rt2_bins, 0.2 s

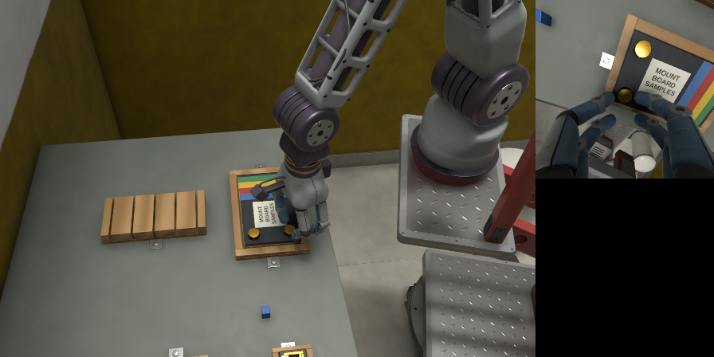R 570 247 908, -1 0 -100, 62 -78 -1, 26, tips 19 -21 146, 18 21 146, -18 22 146, -18 -21 146. Base. Camera 518 815 1660, 13 -66 -74, -98 -19 0

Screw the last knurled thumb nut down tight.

0 133 124 128 127 126 216 202 128 128 128 128 128 128 128 128 128 128 128 128 128 128 128
